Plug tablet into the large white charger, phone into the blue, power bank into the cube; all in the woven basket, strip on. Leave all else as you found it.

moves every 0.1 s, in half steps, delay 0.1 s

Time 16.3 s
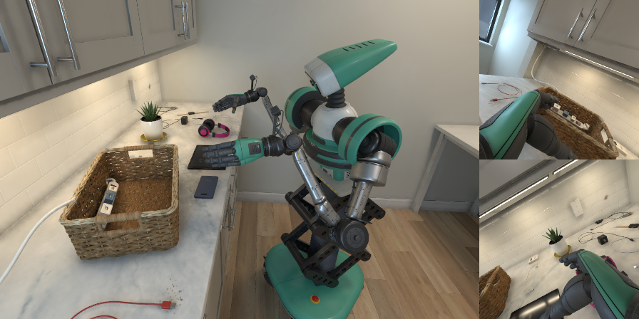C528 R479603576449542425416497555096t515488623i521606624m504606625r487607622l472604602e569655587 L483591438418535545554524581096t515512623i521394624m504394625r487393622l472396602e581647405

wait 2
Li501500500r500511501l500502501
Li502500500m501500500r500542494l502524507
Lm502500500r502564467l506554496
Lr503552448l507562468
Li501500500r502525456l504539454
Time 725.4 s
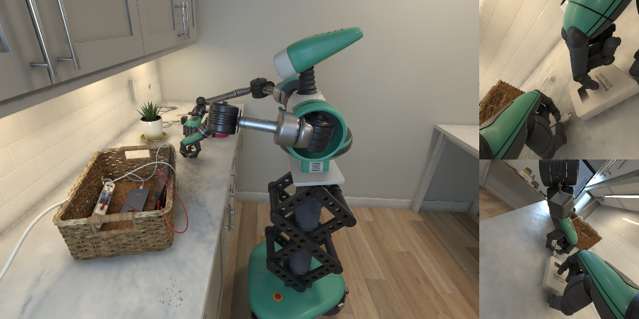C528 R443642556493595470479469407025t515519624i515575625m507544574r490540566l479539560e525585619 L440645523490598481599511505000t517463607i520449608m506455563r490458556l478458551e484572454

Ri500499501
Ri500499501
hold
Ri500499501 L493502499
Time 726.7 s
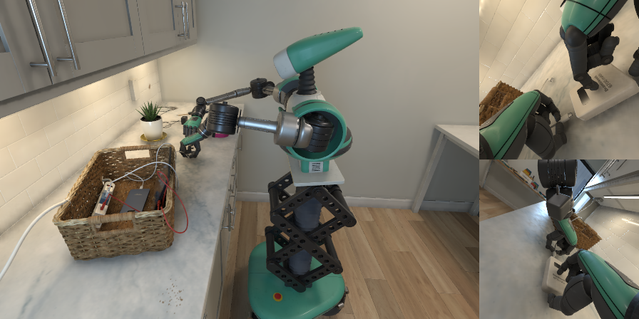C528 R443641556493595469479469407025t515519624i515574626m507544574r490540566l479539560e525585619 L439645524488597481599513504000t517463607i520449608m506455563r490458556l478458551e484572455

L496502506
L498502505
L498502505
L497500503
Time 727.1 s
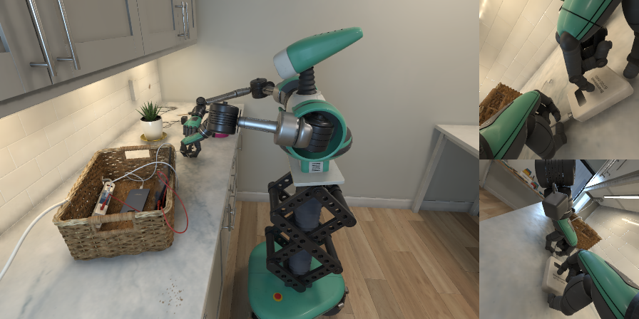C528 R443642556493595469479469407025t515519624i515574625m507544574r490540566l479539560e525585619 L439645525487597482599514503000t517463607i520449608m506455563r490458556l478458551e485573456

L496500502
hold
hold
L501498502
L506494504
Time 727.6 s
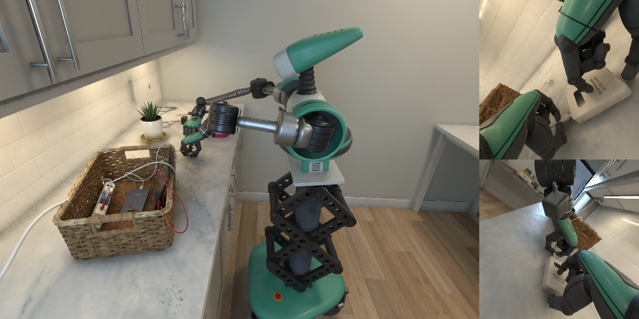C528 R443642556493595469479469407025t515519624i515574625m507544574r490540566l479539560e525585619 L439645526487597482599514503000t517463607i520449608m506455563r490458556l478458551e485573456

hold
L499500503
hold
hold
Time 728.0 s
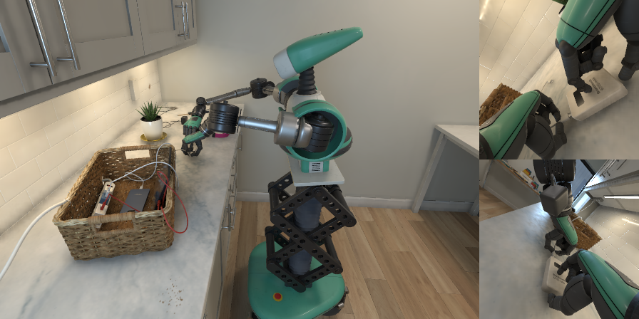C528 R443642556493595469479469407025t515519624i515574625m507544574r490540566l479539560e525585619 L441644527487597482599514503000t517463607i520449608m506455563r490458556l478458551e485572456

hold
L497502497499500498500
Ri501498500 L493504494500500496500
L491508495502502495500
L490508498501502493500
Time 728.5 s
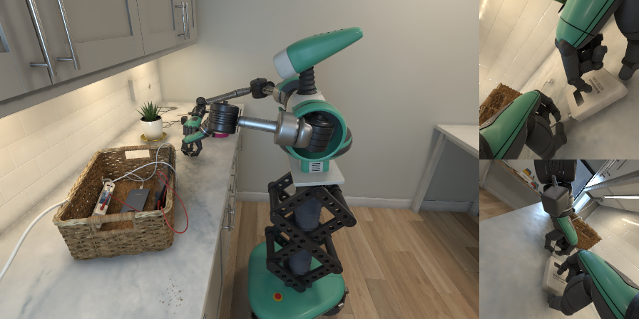C528 R443642556493595469479469407025t515519624i515575625m507544574r490540566l479539560e525585619 L440644526488598482599513503000t517463607i520449608m506455563r490458556l478458551e485572456

L494506501
L495504503501500497500
hold
L496500502
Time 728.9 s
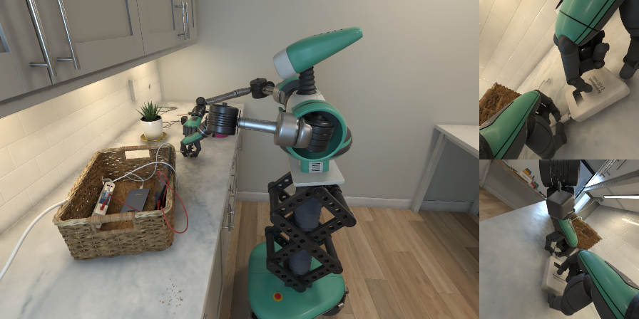C528 R443642556493595470479469407025t515519624i515575625m507544574r490540566l479539560e525585619 L439645526491598483600509502000t517463607i520449608m506455563r490458556l478458551e484573455

hold
Ri500498501
hold
hold
Ri500498500 L496502502
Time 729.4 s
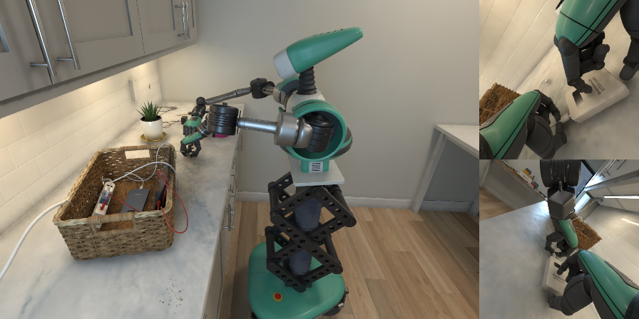C528 R443641556493595470479469407025t515519624i515574626m507544574r490540566l479539560e525585619 L439645526491598483600509502000t517463607i520449608m506455563r490458556l478458551e484573455

hold
L499502503
L499502503
L498502505
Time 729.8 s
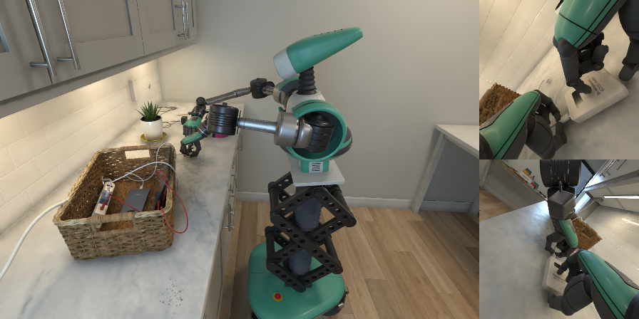C528 R443642556493595470479469407025t515519624i515574625m507544574r490540566l479539560e525585619 L440645527491598483600509502000t517463607i520449608m506455563r490458556l478458551e484574456

hold
L498502505
R499522498i500499501 L499502507t501492496i501507495r500499500
R500522496 L500502509t501491495i501508494
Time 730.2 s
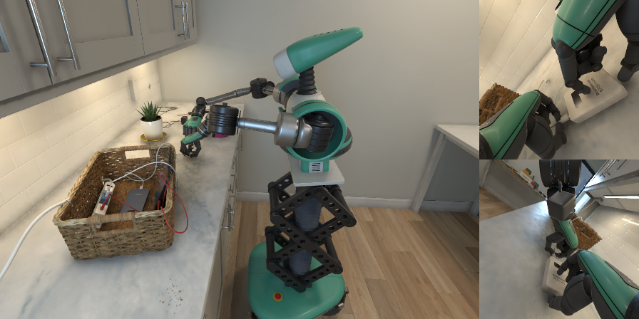C528 R443641556493595470479469407025t515519624i515574625m507544574r490540566l479539560e525585619 L440645527491598483600509503000t517463607i519449609m506455563r490458556l478458551e485574456

L500502509t502490494i502510493
Lt503489494i502511493
R499524498i500502501 L500500509t503488494i501512492
hold
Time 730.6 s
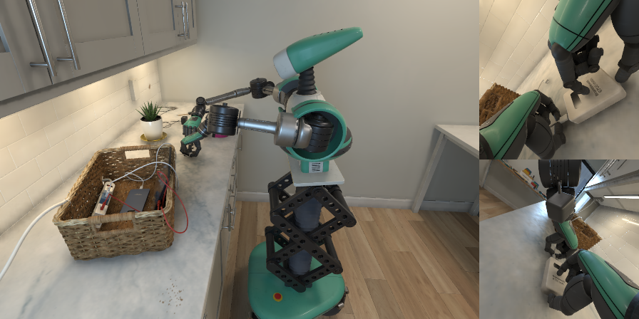C528 R443641555493595470479469407024t515519624i515572625m507544574r490540566l479539560e525585619 L440645527491598483600509503000t516462606i519449608m506455563r490457556l478458551e485574457

hold
Ri499503501 L499502507
Ri499504501
L499502503
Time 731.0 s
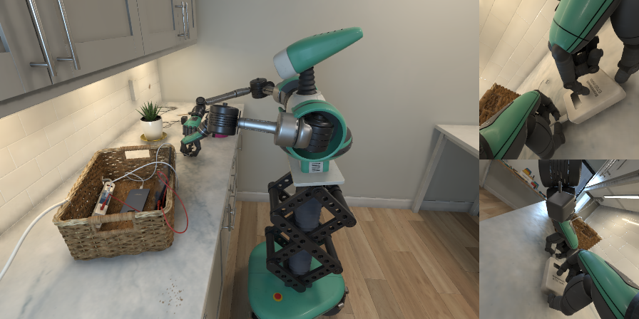C528 R443641555493595470479469407024t515519624i515572625m507544574r490540566l479539560e525585619 L439645528491598483600509503000t515462606i519449608m506455563r490457556l478458551e485574457

R501524502i500505500 L497502499
R501524502 L497502497
R501522502 L497502495
Ri500499501 L497502493e500492496
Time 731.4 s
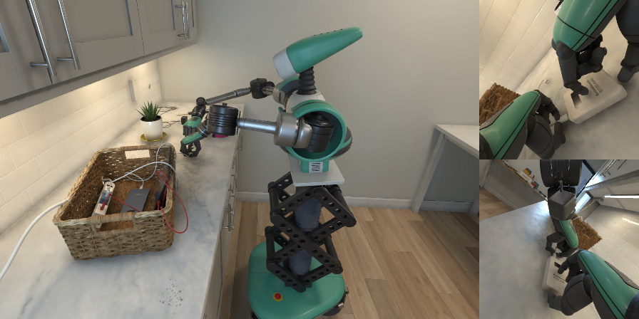C528 R443642556493595470479469407027t515519624i514578625m507544574r490540566l479539560e525585619 L439645527491598483600509502000t516461606i519449608m506455563r490457556l478458551e484574456

L497502493
R499520498i501496501 L497502497
Lt502489495i502510493
Ri501495500
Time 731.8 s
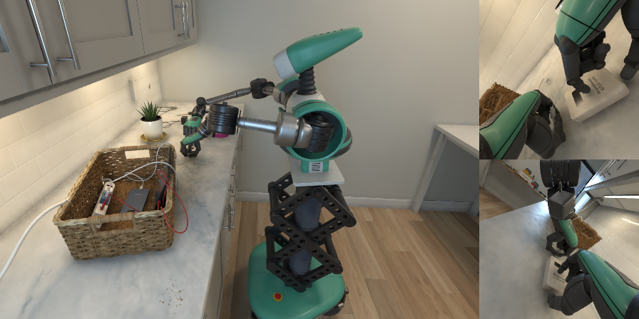C528 R443642556493595470479469407027t515519624i515578626m507544574r490540566l479539560e525586619 L439645526491598483600509502000t517460605i520451607m506455563r490457556l478458551e484573456

Li502511492
Ri501495500 Lt502491495i501507494
Ri501494500 Lm500500501l500501501
Li501508494r500500501
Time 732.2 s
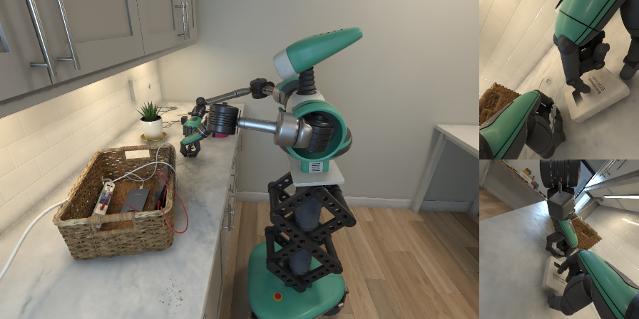C528 R443642556493595470479469407026t515519624i515577626m507544574r490540566l479539560e525586619 L439645526491598483600509502000t517459605i521450607m506455563r490457556l478458551e484573456

Lt502489494i501510493
Ri501493499 Lt501495497i500505496m500499498r500499498l500499498
Lt501500500i500500499
Ri501493499 Li500499499m500500501r500501500l501500500
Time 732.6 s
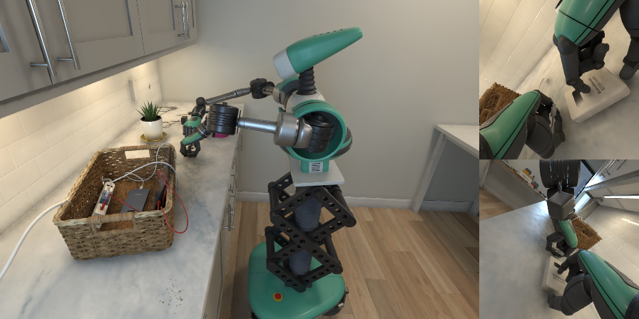C528 R443642556493595470479469407026t515519624i515576625m507544574r490540566l479539560e525586619 L439645526491598483600509502000t516459605i520450607m506455562r490456555l477458550e484573456

Ri501492499 Lt501501500m500501503r500502503l501501503
Ri501492500 Lm500501504r500502504l501502504
Lm500501504r500501503l501501503
Ri501492500 Lr500500502
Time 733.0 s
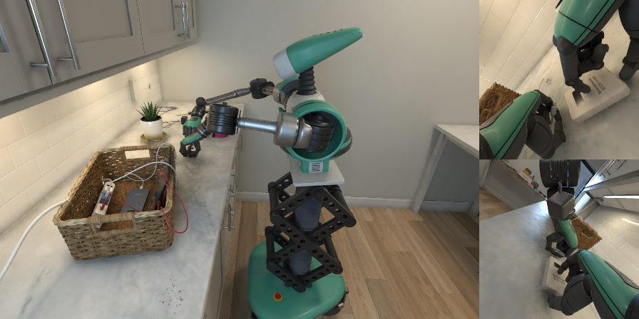C528 R443642556493595470479469407026t515519624i515576625m507544574r490540566l479539560e525586619 L439645526491598483600509502000t517461605i520448607m506456565r490458558l478459553e484573456

Lt501499500l501500501
Ri501491499 Lm500500501r500500501
Ll500500501
Li501502500
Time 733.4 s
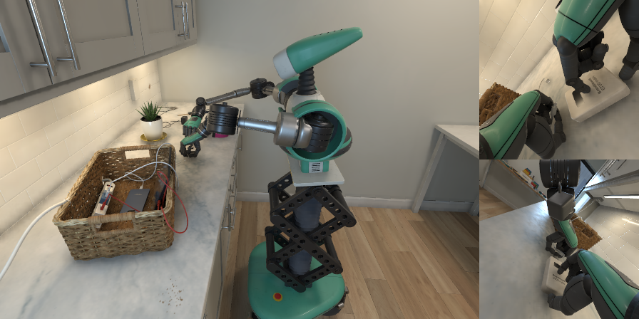C528 R443642555493595470479469407026t515519624i515576625m507544574r490540566l479539560e525586619 L439645526491598483600509502000t517460605i520448607m506456568r490458560l479460554e484573456

Ri501491499
Lt501499500
Ri501490499 Li500502499
hold
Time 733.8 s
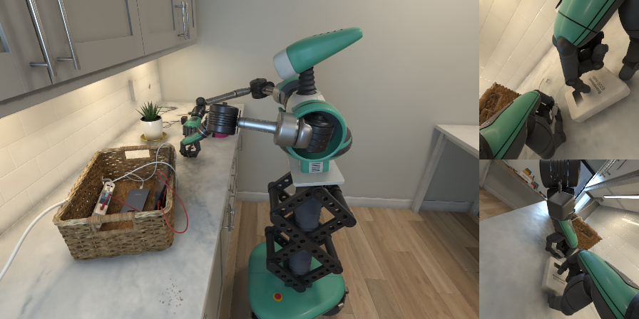C528 R443642555493595470479469407026t515519624i515575625m507544574r490540566l479539560e525586619 L439645526491598483600509502000t517461606i521449608m506456568r490458560l478460555e484573456

Ri502490500
hold
R500516504e497492499 L496502495
R503506505 L492502488
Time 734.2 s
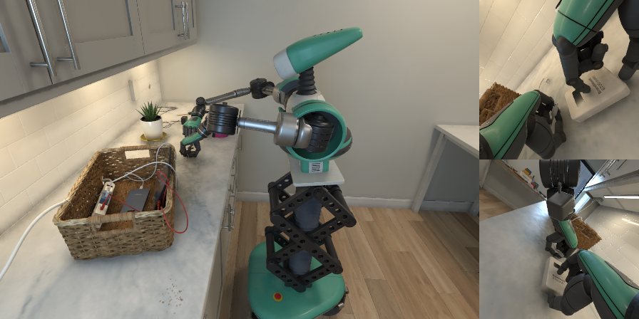C528 R443641556493595470479469407026t515519624i515576626m507544574r490540566l479539560e525585619 L439645526491598483600509502000t517461606i520449608m506456568r490458560l478460555e484573455

R503500505i501489498 L487500482
R503494505 L486500475
R502486508 L485502467t500498499i500504498
R502476508i500498499 L482504457t501493497i501508495
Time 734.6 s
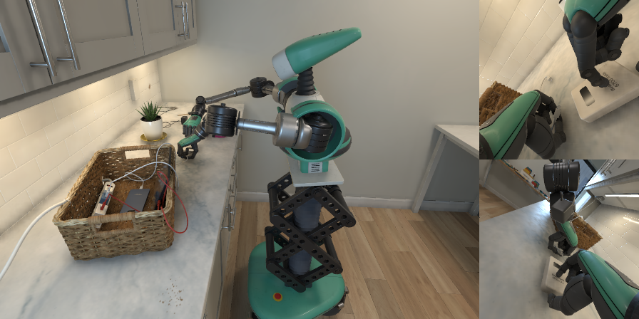C528 R443640557494596471479471407021t515519624i516565624m507544574r490540566l479539560e525584619 L436646521491598483600509502000t517461606i520449608m506456568r490458560l478460555e484573450

R502480504i499506501 L486504465t502488494i502512492m500500499r500500499l501500499
R502490499i499509501 Lm500500497r500499498l500499498
R500498500 L498502496i503512492r500499497
Lm500500497l500499498
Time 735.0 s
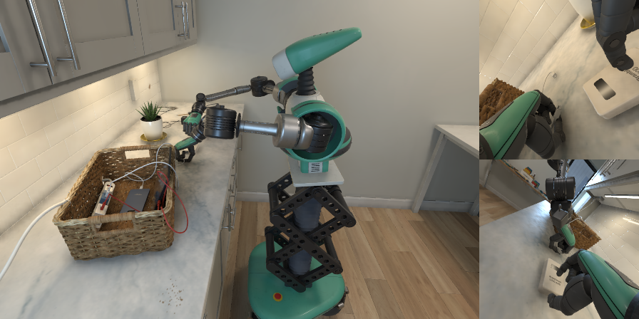C528 R443637557494596472479471407024t515519624i515572625m507544574r490540566l479539560e526583619 L434646516491598483600509502000t517460605i519450607m506456566r490458559l478459553e484573447

Lm500499498r500499498l500499498
Lm500499498
hold
L503500501
hold
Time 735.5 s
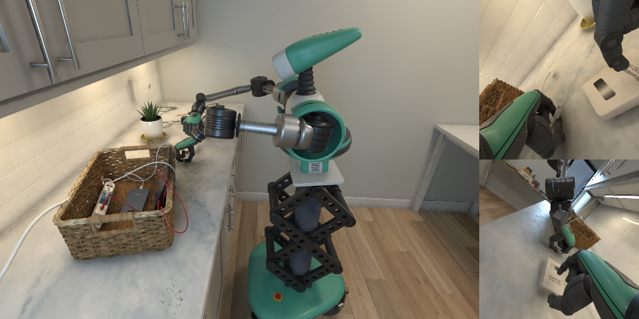C528 R443637557494596472479471407025t515519624i515574625m507544574r490540566l479539560e526583619 L434646516491598483600509502000t516460605i519451608m506455563r490457556l478458551e484573447

L503500501
Lr500500499
hold
hold
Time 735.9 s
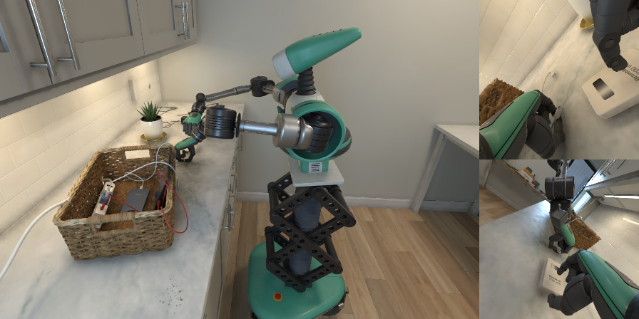C528 R443637557494596472479471407025t515519624i515574625m507544574r490540566l479539560e526583619 L435646516491598483600509502000t516460605i519451608m506455563r490457556l478458551e484573447

R500486500 Lt502490495i502510493
R501474502 Lt501499499i500499497m500501503r500502502l500501501
R501466502 Lt499514502i498482500m500501504r500501504l501502505
R503466501 Lt499523501i496473500m500500507r500501506
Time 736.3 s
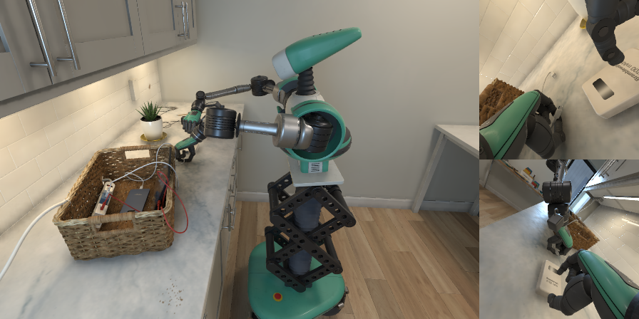C528 R443633558494596472479471407025t515519624i515574625m507544574r490540566l479539560e527582620 L435646516491598483600509502000t517461605i519446607m506456565r490458558l478459552e484573447

R500470500 L500498500t499521503m500500505r500501505
R500474500 L502496499t500516501m500500506
R500480500 L500494500t500510500m500501505r500500502l500500502e502488504
R500486500 L500492500t500508499i500499500r500500502e502490499
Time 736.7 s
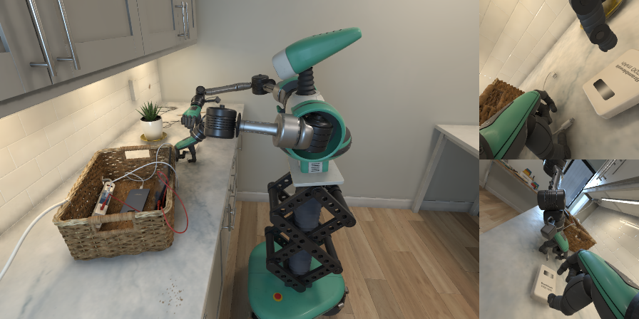C528 R443627558494596472479471407025t515519624i515574625m507544574r490540566l479539560e527580620 L435646516491598483600509502029t516484607i516423608m506456573r490459563l479460556e484572447

Lt500502499e501496497
R502498499 Lt500498499r500500502l500500502
hold
Lr500500502
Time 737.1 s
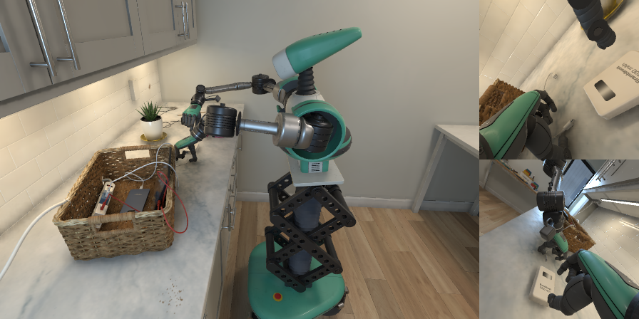C528 R443627558494596472479471407025t515519624i515574625m507544574r490540566l479539560e527580620 L435645516491598483600509502030t516485607i516423608m506457574r490459565l478460558e484572447

Lr500501501l501501501
Rt500497501i499505501
Rt500488502i499515502
Rt500477501i500525500
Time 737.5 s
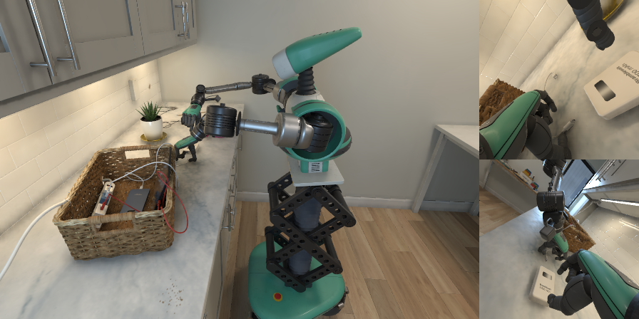C528 R443627558494596472479471407028t515517625i515577626m507544574r490540566l479539560e527580620 L435645516491598483600509502028t516484607i516423608m506457574r490460566l479461560e484571447

Rt501474498i501525497
Rt500481497i501517497
hold
Rt500496499
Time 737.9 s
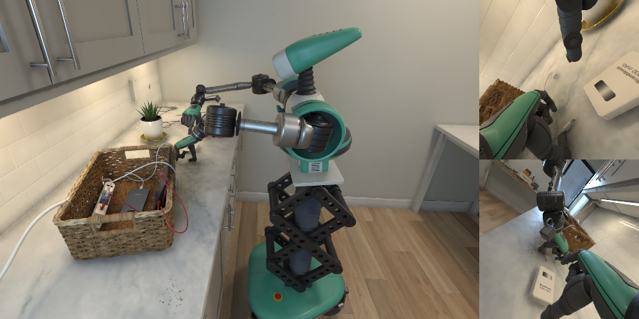C528 R443627558494596472479471407070t515489624i515605624m507544574r490540566l479539560e527580620 L435645516491598483600509502028t516484607i516423608m506457574r490460566l479461560e484571447

hold
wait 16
R498504486500514496500t500503501i500491502 L501472497
R495508471503530492500t500508501i500486502e509488505 L501444497502500499500
R497510466503536492500t500512501i500483497e511484506 L505432491505500497500
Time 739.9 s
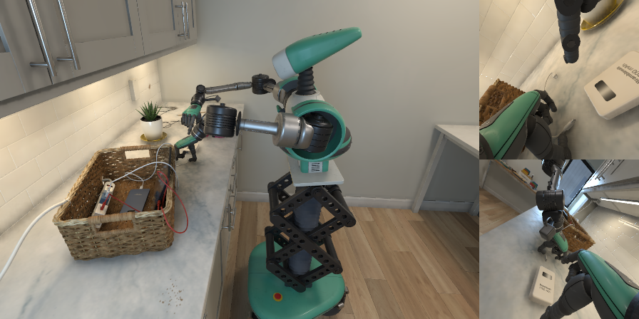C528 R443627557494596472475472407070t515488623i515604624m507544574r490540566l479539560e527580620 L435643516491598483600509502028t516484607i516423608m506457574r490460566l479461560e484571446

R497510466503538492500t500512501i500488493 L508434485507502497500
R497510464503538492500t500509497i500489485 L510436480510504493500
R497512464503536492500t500510492i501489486 L510438478511504490500e511470453
R497512464501536493500t500512484i501490490 L511438475513504490500
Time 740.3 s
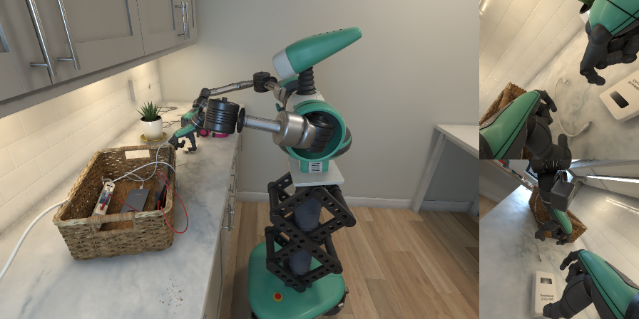C528 R442630549493597477446477419043t515504624i515581614m507544574r490540566l479539560e529576621 L437627513494599489600506501028t516484607i516423608m506457574r490460566l479461560e486563436

R495510465501538493500t501510485i502490496 L511438475515504491500
R497510464503538492500t501510489i501494499 L510442469515504491500
R497510464503538492500t501511496i500495500 L508442465517504490500
R495510465503536492500t500505500i500499500 L506444462516504488500
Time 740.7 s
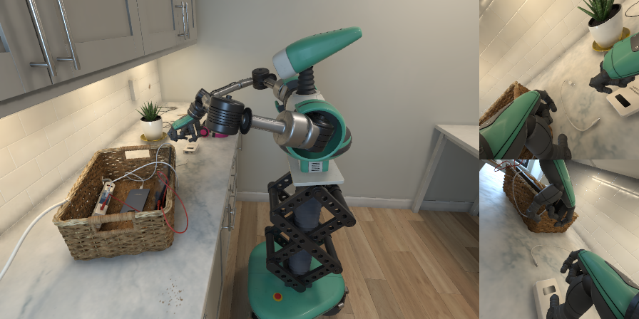C528 R441632542493598481426482436024t516518607i517571608m507544574r490540566l479539560e525570618 L439615508501600500600499498028t516484607i516423608m506457574r490460566l479461560e490560424

R496510467503536492500t500502499i501494498m500500499r500500499l500500499e473480480 L503446459518504487500
R496510467503538492500t500500499i500499500m499500500r500500501l500501500 L500450458518504487500e526500442
R494510468501540493500t500502499l500500501 L499452456518504487500e527498448
R493508466501538493500t500501499i500500501m500500501r500500501l500500501 L499454456518506487500
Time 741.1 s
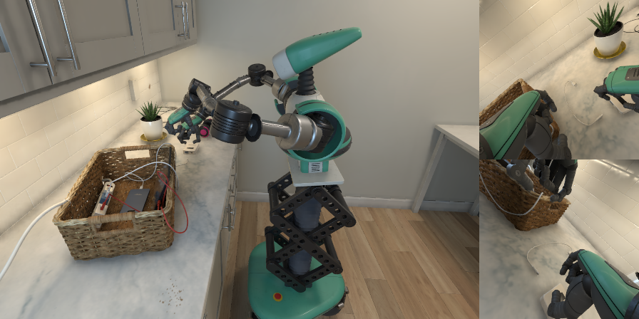C528 R440635535494599485412487454018t516522606i517567607m506544573r490540565l479539559e521567614 L440605500509599512600492495028t516484607i516423608m506457574r490460566l479461560e493560414

R495510465503538492500t501505499i501494498m500500499r500501498l500500498 L499456454518506487500
R495510465503538492500t501500500i500499500m500500501r500501500l500500499 L499458454520504486500
R495510469501536493500t501505499i501497498m500500499r500500499l500500499 L498462457519504489500
R497506479501522497500t500500501i499504501m500500501r500500501l500500501 L496476473
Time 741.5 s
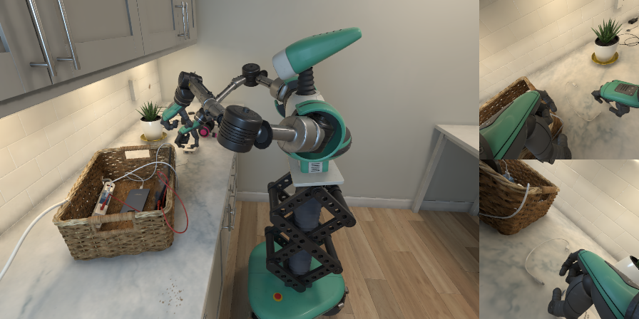C528 R439637528496599488402494483014t517525606i518565607m506544574r490541565l479539559e510566605 L440594490519594527598483489028t516484607i516423608m506457574r490460566l479461560e500562402

R499502494502508499500 L498490492503502497500
R501498502t500499501 L501498502
L502500504500500500500
hold
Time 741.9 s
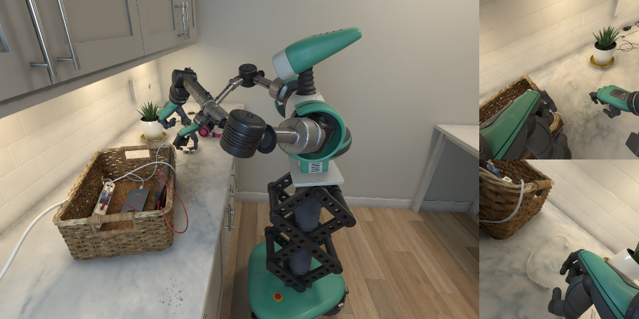C528 R439638526496599489401495490015t517526606i517568608m506544574r490540566l478539559e509566604 L440592488522593529597481487028t516484607i516423608m506457574r490460566l479461560e500563402

hold
hold
R500500500
R502518495
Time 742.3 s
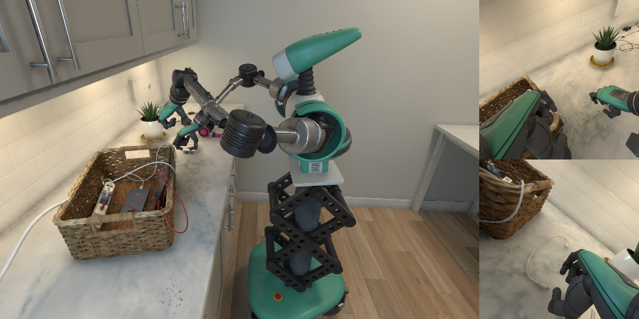C528 R439638526496599489401495490015t517526606i517568608m506544574r490540566l478539560e509566604 L440592488521593530597482487028t516484607i516423608m506457574r490460566l479461560e500563402

R508550483500496500500
R508560479e483522486
R505544487
R503522497
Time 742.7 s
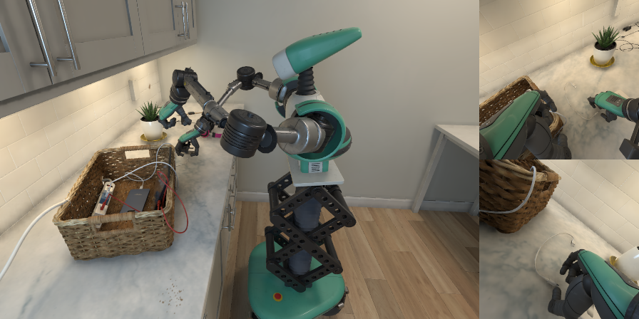C528 R440646523496599489401495488015t517526606i517568608m506544574r490540566l478539560e507569602 L440592488521593530597482487028t516484607i516423608m506457574r490460566l479461560e501563402

R503516501
R501510502
hold
hold
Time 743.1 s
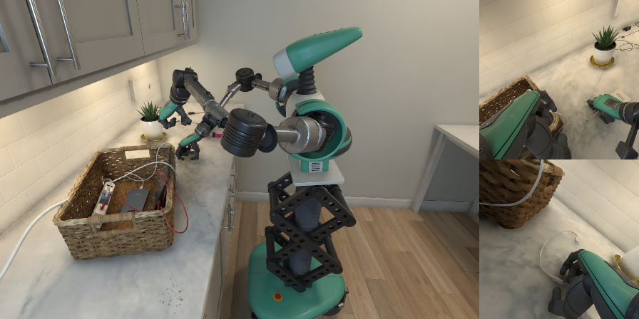C528 R440649523496599489401495488014t517527605i517568608m506544574r490540566l478539560e506571601 L440592488521593530597482487028t516484607i516423608m506457574r490460566l479461560e501562402

R498506501
Rt500499502
Rt500504501i500495500
R498502501
hold
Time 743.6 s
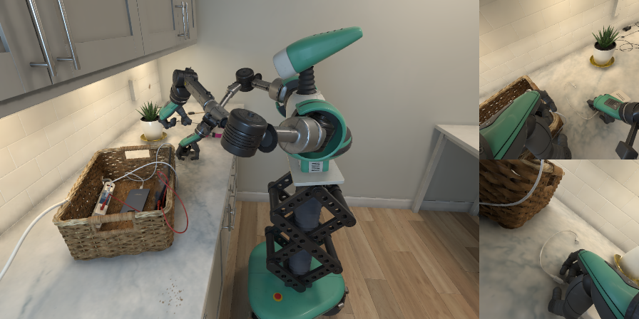C528 R440649522496599489401495488013t517527606i517566608m506544574r490540566l478539560e506571601 L440592488521593530597482487028t516484607i516423608m506457574r490460566l479461560e501562402

R498502501i500495500
Ri500495500
Rt500502501i500495500
Rt500503501i501495500
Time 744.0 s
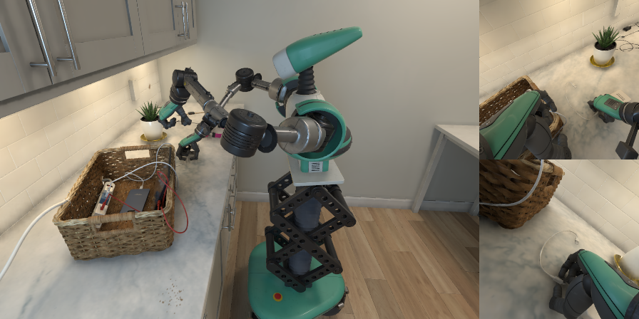C528 R440649522496599489401495488006t517531606i518560608m506544574r490540566l478539560e506571601 L440592488521593530597482487028t516484607i516423608m506457574r490460566l479461560e501562402

Rt500504501i501495500
Rt500504500i501495500
Rt500504500i500495500
Rt500503500i500495500
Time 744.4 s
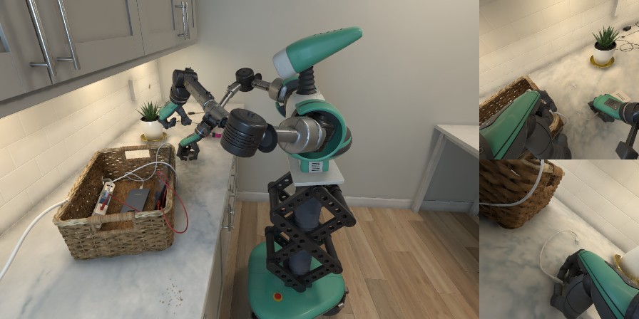C528 R440649522496599489401495488000t517534606i519555608m506544574r490540566l478539560e506571601 L440592488521593530597482487028t516484607i516423608m506457574r490460566l479461560e501562402

Rt500503500i500499499
Rt500500499i500498498
Rt501502498i501496497m500500498r500500498l501500498
Rt501504497i502493496m500500497r500500497
